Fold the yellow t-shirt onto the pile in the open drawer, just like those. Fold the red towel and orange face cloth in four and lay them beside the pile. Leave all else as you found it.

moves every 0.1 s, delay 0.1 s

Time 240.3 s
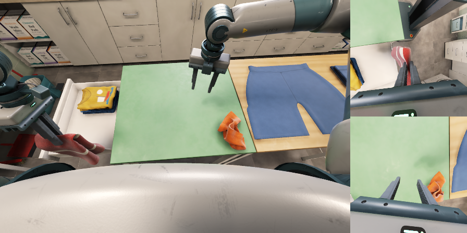C563 R531620344500600500597500474060e614538332 L402615284503594466506466406010e336548252 E500563

hold
hold
hold
hold
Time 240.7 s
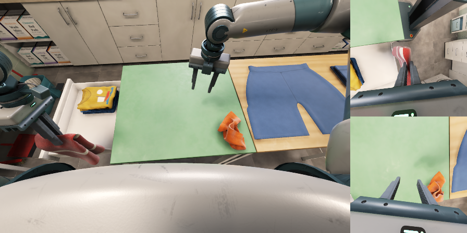C563 R531620344500600500597500474060e614538332 L402615284503594466506466406010e336548252 E500563

hold
hold
hold
hold
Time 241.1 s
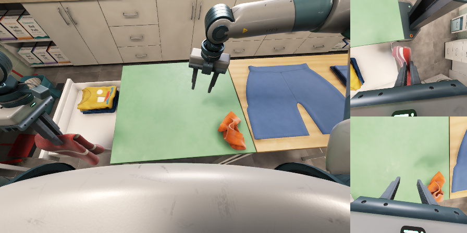C563 R531620344500600500597500474060e614538332 L402615284503594466506466406010e336548252 E500563

hold
hold
hold
hold
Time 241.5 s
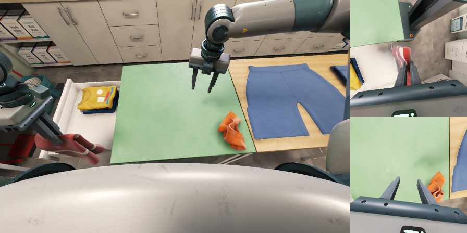C563 R531620344500600500597500474060e614538332 L402615284503594466506466406010e336548252 E500563

hold
hold
hold
hold
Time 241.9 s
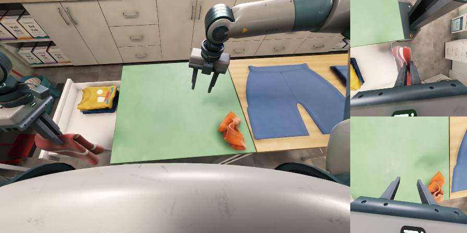C563 R531620344500600500597500474060e614538332 L402615284503594466506466406010e336548252 E500563

hold
hold
hold
hold
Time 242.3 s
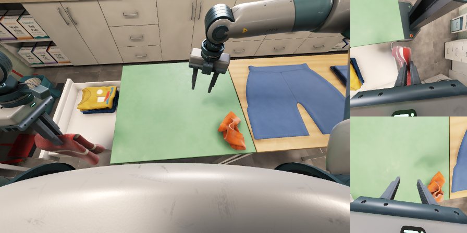C563 R531620344500600500597500474060e614538332 L402615284503594466506466406010e336548252 E500563

hold
L501499496498501500500
L501500494496501500500
L501500492494501500500
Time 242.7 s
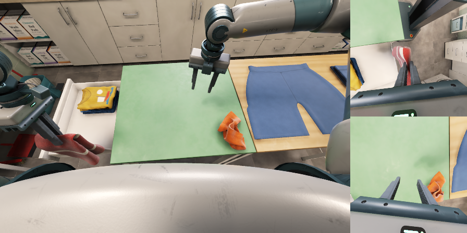C563 R531620344500600500597500474060e614538332 L402615283503594465506465407010e336548252 E500563

L501501491494500500500
L501501491493500500500
L501502490493500500500
L502503490492500500500
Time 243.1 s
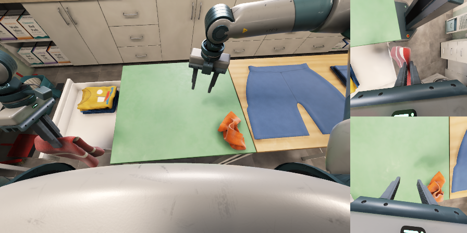C563 R531620344500600500597500474060e614538332 L402615281503591459506459409010e336548254 E500563

L502504490492500500500
L502506491491500499500
L501506491491500499500
L501507492491500499500
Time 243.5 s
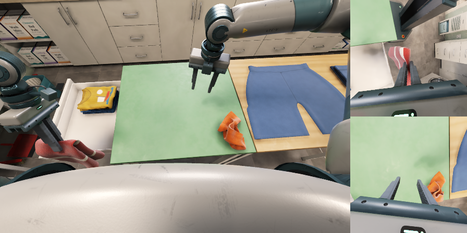C563 R531620344500600500597500474060e614538332 L403617278503587450505450413010e336550257 E500563

L501508493491500500500
L501510494492500500500
L501513495494500500500
L501516496495500500500
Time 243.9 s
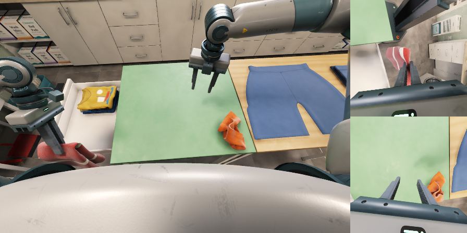C563 R531620344500600500597500474060e614538332 L403620276504581442505442419010e337551260 E500563

L501519497496500500500
L501522497496500500500e503505513
L501523497496500500500
L501522498496500500500
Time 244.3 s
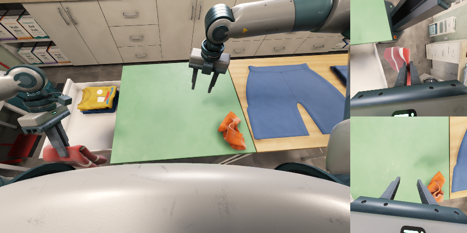C563 R531619344500600500597500474060e614538332 L403627275504578438505438422010e338553263 E500563

L501520500496500500500
L501518505496500500500
L501517511497500500500
L500516517497500500500
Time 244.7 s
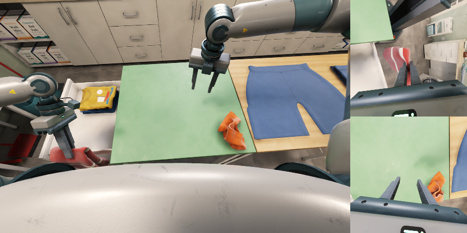C563 R531619344500600500597500474060e614538332 L403634276504576435505435425010e339556268 E500563

L499516521497500500500
L499515524496500499500
L499515525
L499515526497501500500
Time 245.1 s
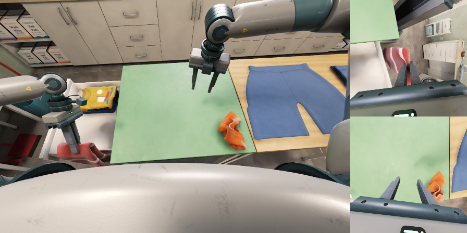C563 R531619344500600500597500474060e614538332 L402640283505573432505431427010e342559276 E500563

L499514525
L500514524498501500500
L500514524
L499514524498500500500
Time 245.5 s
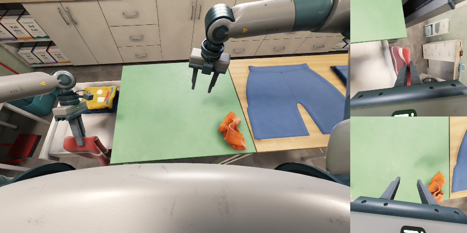C563 R531619344500600500597500474060e614538332 L402645291504571430504430429010e346563283 E500563

L499513525
L499513525
L499512525499500500500e514506523
L499512524500500500500
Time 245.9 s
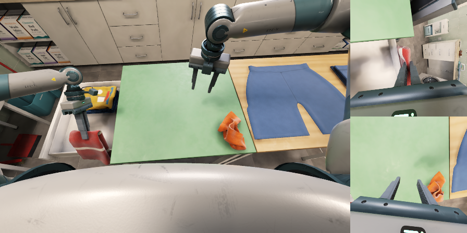C563 R531619344500600500597500474060e614538332 L401650300504570429504428430010e350566290 E500563

L499512523
L499511523502500501500
L499511523503500501500
L499510523
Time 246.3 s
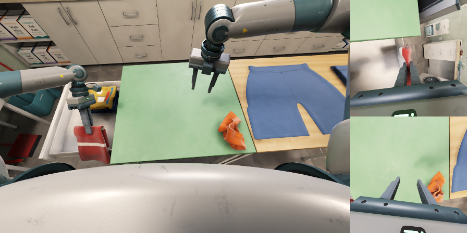C563 R531620344500600500597500474060e614538331 L401654308504570429504429430010e354568295 E500563

L500510522503500500500
L500510522503500500500
L499510521504500500500
L499509519
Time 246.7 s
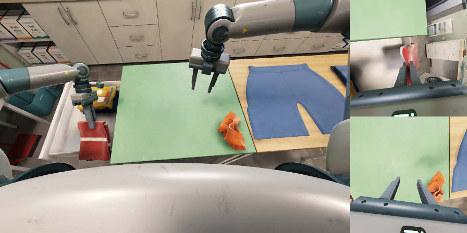C563 R531620344500600500597500474060e614538331 L400658316505572431505431428010e357569299 E500563

L499508517504500501500
L500508516505500501500
L500508516506500501500
L500508515506500501500
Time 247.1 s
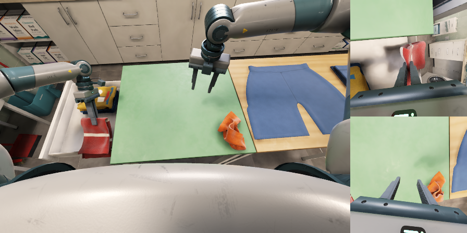C563 R531620344500600500597500474060e614538331 L400661322504575434505434425010e359571301 E500563

L500507515506500500500
L500506514505500500500
L500506513505500500500
L500505512505500501500
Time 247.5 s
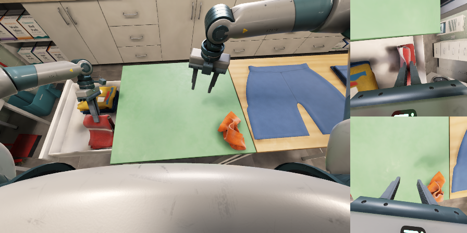C563 R531620344500600500597500474060e614538331 L399664327504579439505438421010e360571302 E500563

L500505510505500501500
L500504510505500501500
L500504509505500500500
L500504508504500500500
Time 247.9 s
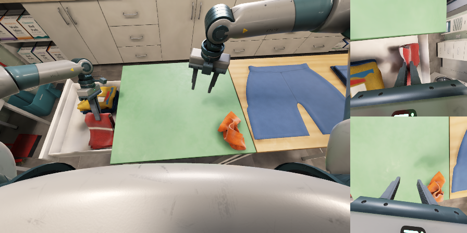C563 R531620344500600500597500474060e614538331 L399666330504582443506443418010e360571303 E500563

L500503507504500500500
hold
hold
L501499500
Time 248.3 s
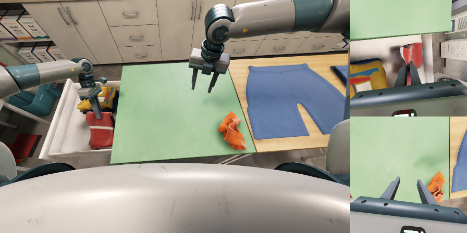C563 R531620344500600500597500474060e614538331 L399667333504584446505445416010e360572303 E500563

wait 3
L500501501501500500500
L500503503503500501500
L500506505504500501500
L501508507505500501500
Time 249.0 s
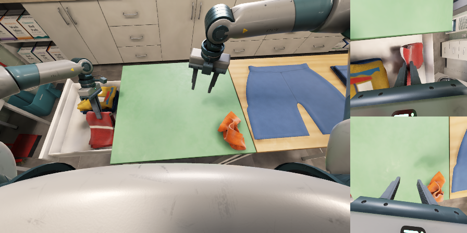C563 R531620344500600500597500474060e614538331 L399668334503585447506447416010e360572303 E500563

L500509507506500500500
L500510508507500500500
L500511507508500501500e499500499
L500512506509500501500e499501499
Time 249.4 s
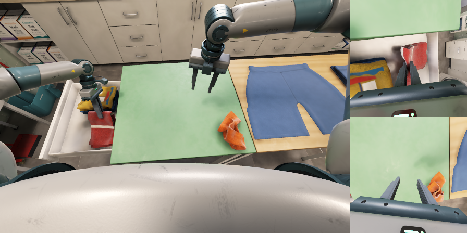C563 R531620344500600500597500474060e614538331 L399671336503588452506452412010e360572302 E500563

L501512505509500501500e497500496
L501511505509500500500
L501511504509500500500
L500510503508500500500
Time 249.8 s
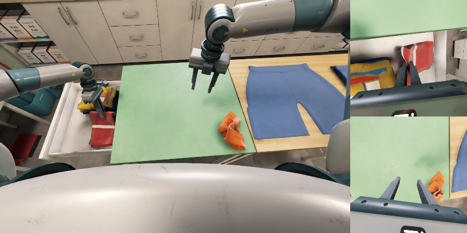C563 R531620344500600500597500474060e614538331 L399676338502592461506460408010e359572300 E500563

L500509502507500501500
L500508502507500501500
L501506502506500501500
L501505501505500500500
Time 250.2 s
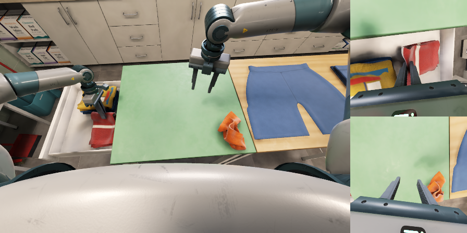C563 R531619344500600500597500474060e614538331 L398679339502595468506468406010e357573298 E500563

hold
hold
hold
hold
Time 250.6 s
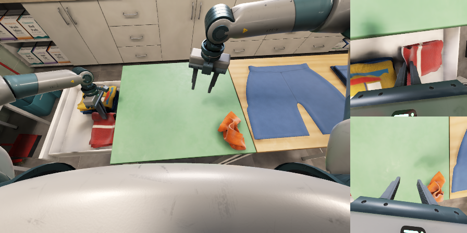C563 R531620344500600500597500474060e614538331 L399680340502596471506471405010e357573297 E500563

L500499499501500501510
L500499498503500501518
L501498497504500501500
L501498496504500500504
L501497497504500500500
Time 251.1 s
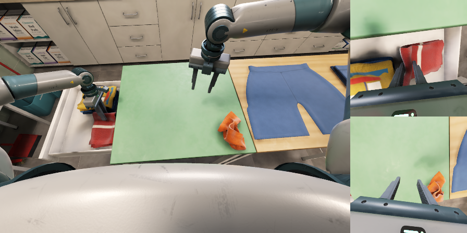C563 R531620344500600500597500474060e614538331 L398680339501596473506473404032e356573296 E500563

L501497498505500500500
L501496500505500500500
L501495500506500500500
L501493502507500500500
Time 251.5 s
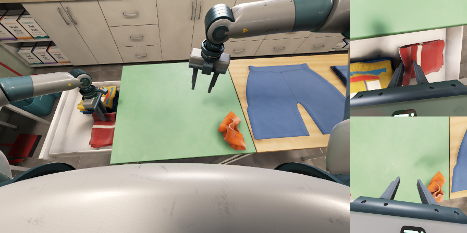C563 R531620344500600500597500474060e614538331 L398680339501598478506478403032e354572293 E500563

L501490503508500501500
L500488504508500501500
L500485505508499501500
L500484505508500500500
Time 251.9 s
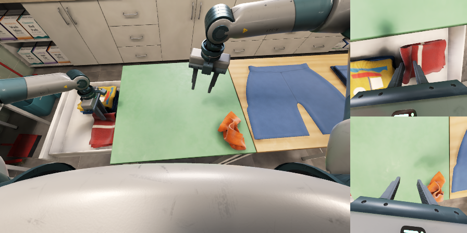C563 R531619344500600500597500474060e614538332 L398677340500599487506487401032e351570290 E500563

L500483505507500500500
L501482504506500500500
L501481503505500501500
L500480502
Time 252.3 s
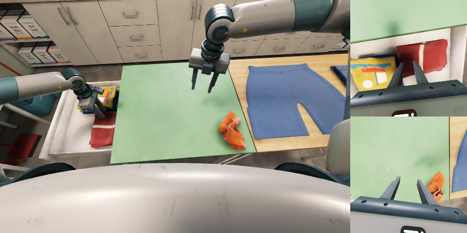C563 R531620344500600500597500474060e614538332 L398672342500600495507495400032e348567286 E500563

L501480501503500501500
L500480501
L501479501502500500500
L500479501502500500500
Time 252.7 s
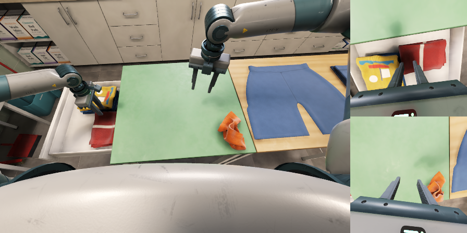C563 R531620344500600500597500474060e614538332 L398665343499600498507498400032e347564284 E500563

L501481500502500500500
L501487499
hold
hold
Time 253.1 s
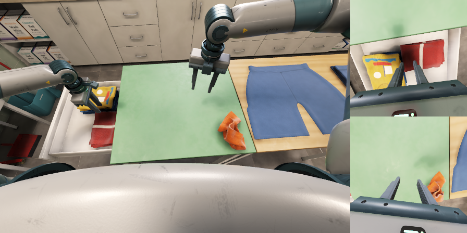C563 R531620344500600500597500474060e614538332 L398660343500600500507500400032e346563283 E500563

hold
R506499499499499502494 L501493500500500499518
R511499498498498503500 L502488500500500498500
R516499498497497505494 L502483499500500497500e497490497
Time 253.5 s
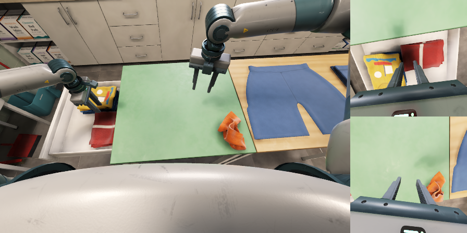C563 R532619344499600499597501475054e616538330 L398659343501600500507500400050e346562282 E500563

R518500497497495505500 L504481498500500496500
R520500498497495506494 L504480498500500496500
R520501497496494506500 L504479499501500495500
R521501498496494507500 L505479499501500495500
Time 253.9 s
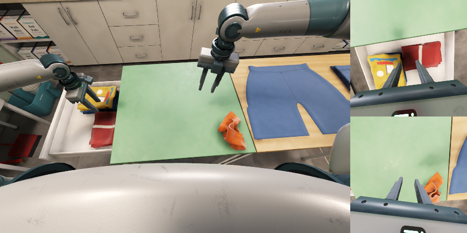C563 R538620344493600495598506480042e624541325 L399653343505600500507500400050e344559280 E500563

R522501497495494507500 L506478499501500495500
R524502497495494508500 L508478499500500495500
R525503497495494508500 L508478498500500494500
R525503497495493508497 L509479498500501494500
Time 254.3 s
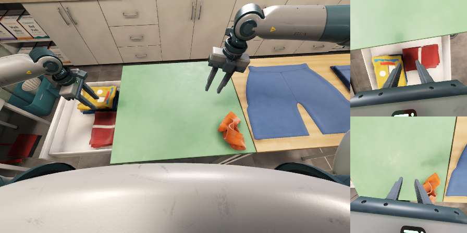C563 R545621343485598488598514487042e633544318 L401646343511599501507500400050e343557278 E500563

R525503496495492509500 L509480498500501493500
R524504496494492509500 L512481498500501491500
R524505496494492509500 L516481498501500488500
R524505496494492509500 L521481498501500486500
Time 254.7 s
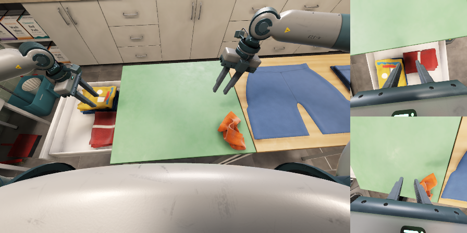C563 R553622342476595480597523494039e641548311 L405639343521598501506500400050e341555275 E500563

R524505496494492510500 L526481497501500486500
R523505495494491510500e511509486 L531481496501500485500
R522506495493491510500e509507489 L535482495501500485500
R521506495494491510500e507508491 L538483495501501484500e501501501
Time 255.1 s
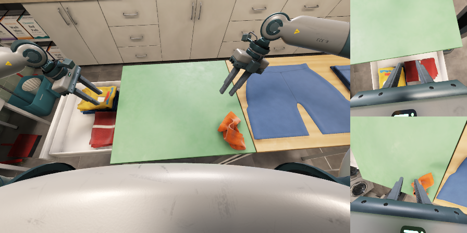C563 R560624341468590471594534502039e645552305 L414634342537593502506500400050e340555272 E500563

R521507495494492509500 L539485495501501484500
R520508495494492509500 L540485495501501484500
R521510495494492509500 L540487495500500485500
R521513494494492509500 L539490495500500485500
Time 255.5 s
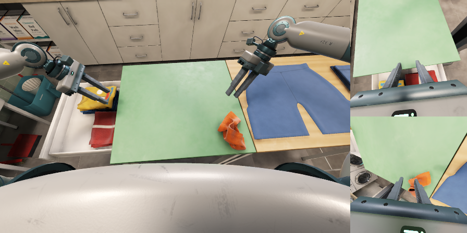C563 R567627340462584461589545508039e647555302 L427629341552585502505500400050e340555272 E500563

R520513494494492509500 L537492496501500485500
R518514494494493508500 L534494496501501485500
R516514494495493508500 L532496496501501486500
R514514493495493508500 L530496496501501486500
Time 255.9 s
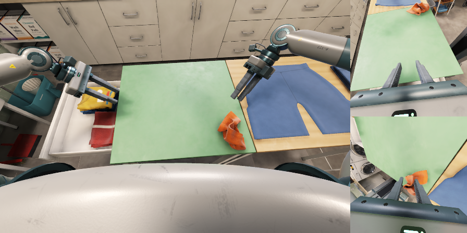C563 R573631338457577452583554512039e648559301 L438627340566575503504500400050e341558273 E500563

R511514493495492508500 L529497496501500487500
R507513493495492508500e491527505 L528497496501500488500
R505513493495493507500e491540499 L527497496500500488500
R502512493496495506500e491545496 L526497497500500488500
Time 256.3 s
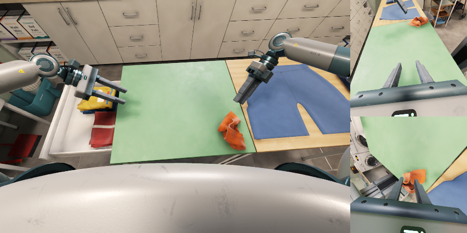C563 R576636336455569444577562515039e646567301 L448626339576565503504500400050e342561275 E500563

R501512493497497504500e492541494 L525497497501500489500
R499511492498498503500e492534495 L524496497501500490500
R498511492499498502500e492530496 L522497497501500490500
R497510492499498502500e492527496 L521497497501500490500
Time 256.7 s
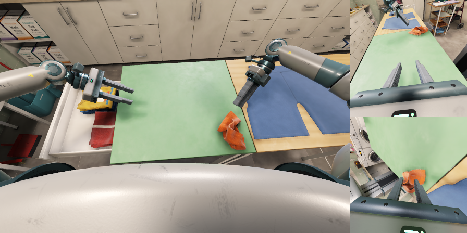C563 R576640334454566440573566516039e644579299 L456625338583556503504500400050e343565276 E500563

R496509492499498502500e492524497 L519498498501500491500
R495509493499498502500e492521498 L518498498500500492500
R495508493499498502500e492519498 L517497498500500493500
R494507493499499502500e493517499 L515498497500501493500
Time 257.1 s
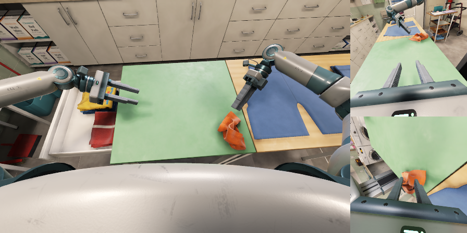C563 R575643332454564438571568517039e642586297 L462625338588547503504500400050e345569278 E500563

R494506493499499502500e494514499 L513498498501500494500
R495504495499499501500e495510500 L509499498
hold
L502499499500500499500
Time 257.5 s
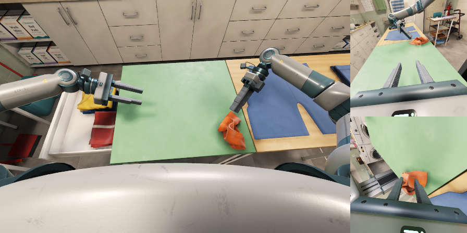C563 R573645330453562437570569517039e640590297 L465624337590543503504500400050e345572278 E500563

L500499499
hold
hold
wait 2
L500500498
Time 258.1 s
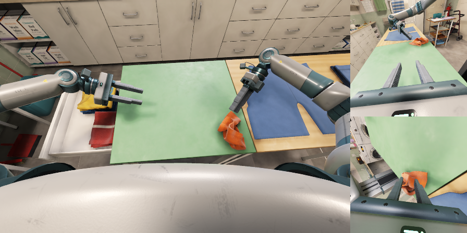C563 R573645331454562437570569517039e640590297 L465624337591542503504500400050e345572278 E500563

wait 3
R498502498
R497504496499501499500
R495507494
R495507493499502498500
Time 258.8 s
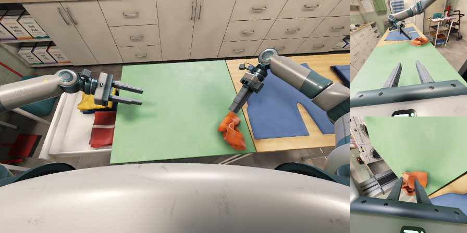C563 R572646330454562437571569516039e640591296 L465625337591542503504500400050e345572278 E500563

R494508493499502498500
R494508492498503497500
R493508491498503497500
R492507490498503497500
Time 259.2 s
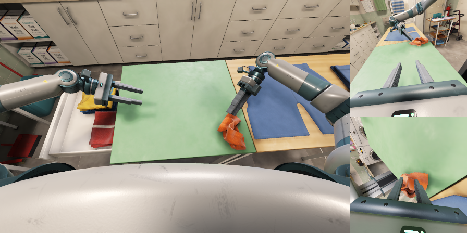C563 R570649328454562437573567512039e640592296 L465625337591542503504500400050e345572278 E500563

R492506490
R492504490499502498500
R492503490
R493502490
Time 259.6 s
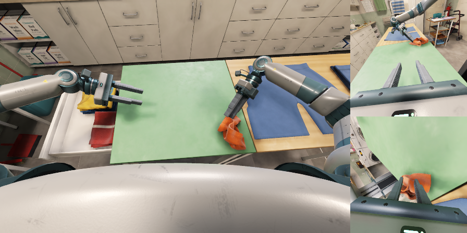C563 R567651325454563437575565510039e640593294 L465625337591542503504500400050e345572278 E500563

R493501489
R494501490
R494500490
R494500491
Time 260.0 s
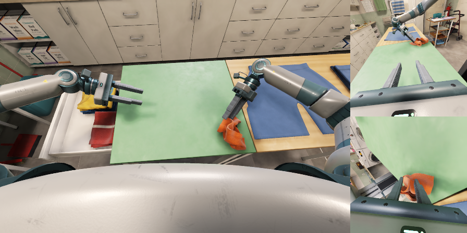C563 R565652321454563437575565510039e641594293 L465625337591542503504500400050e345572278 E500563

R495500492
R496500494
R497500496
hold
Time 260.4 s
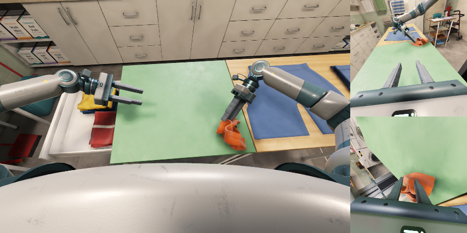C563 R564652320454563437575565510039e641594292 L465625337591542503504500400050e345572278 E500563

R499499498
hold
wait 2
R500499499500500500494
hold
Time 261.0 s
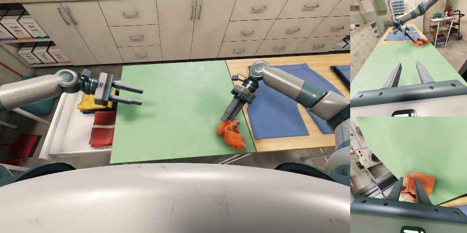C563 R564652319454563437575565510039e641594292 L465625337591542503504500400050e345572278 E500563

R501499499500500500496
hold
R500499499500500500494
hold
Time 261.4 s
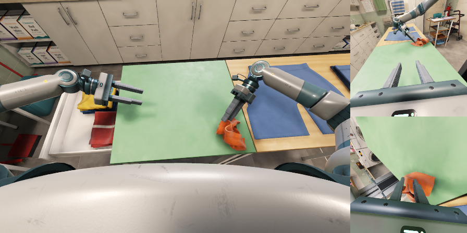C563 R564652319454563437575565510024e642594292 L465625337591542503504500400050e345572278 E500563

R500500499500500500496
hold
R500500499500500500494
R500499499
